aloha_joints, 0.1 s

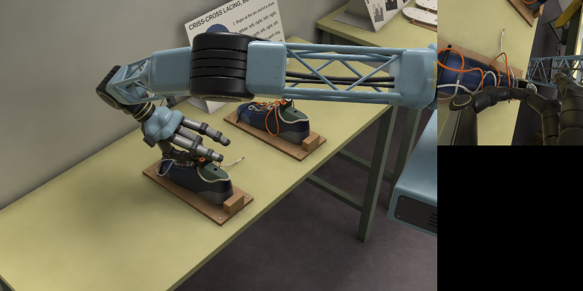R joints -31 84 -49 66 35 88 159, 714 34 113, -60 -26 -75, -78 -2 63, 0, tips 0 -12 159, 30 95 176, 0 8 161, -30 105 172. Torso joints 693. Base. Camera 60 969 1087, 41 -66 -63, -86 -52 -2
[-0.548, 1.465, -0.859, 1.144, 0.613, 1.530, 2.775, 0.00, 0.000, -0.012, 0.159, 0.030, 0.095, 0.176, 0.000, 0.008, 0.161, -0.030, 0.105, 0.172, 0.693, 0.000, 0.000, 0.000]

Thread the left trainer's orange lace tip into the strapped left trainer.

[-0.494, 1.499, -0.849, 1.055, 0.633, 1.650, 2.878, 0.00, 0.000, 0.005, 0.147, 0.030, 0.095, 0.176, 0.000, -0.020, 0.140, -0.030, 0.109, 0.170, 0.693, 0.000, 0.000, 0.000]
